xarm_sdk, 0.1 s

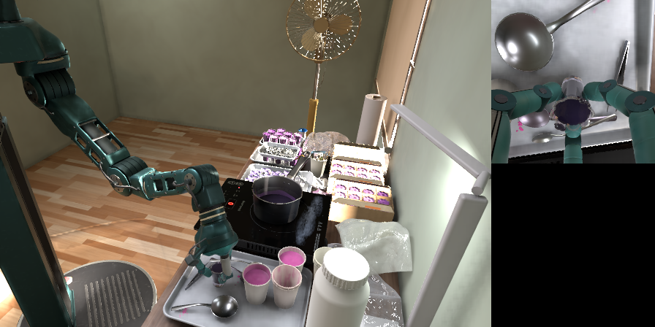R 356 -527 53, 0 0 -100, -5 100 0, 30, tips 0 -23 152, 19 11 152, -22 13 152. Camera 145 -1061 687, 41 77 -50, 89 -46 1
arm.set_servo_cartesian([356.1, -527.1, 52.9, 179.8, 0.3, -177.3])
arm.set_gripper_position(173)
arm.move_thumb(0.0, -22.6, 152.0)
arm.move_index(18.7, 10.8, 152.5)
arm.move_middle(-22.3, 12.9, 151.9)

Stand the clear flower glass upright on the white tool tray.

arm.set_servo_cartesian([356.4, -526.7, 47.5, 179.8, 0.3, -177.3])
arm.set_gripper_position(90)
arm.move_thumb(0.0, -10.8, 147.1)
arm.move_index(1.9, 1.4, 143.6)
arm.move_middle(-7.0, 4.0, 145.0)
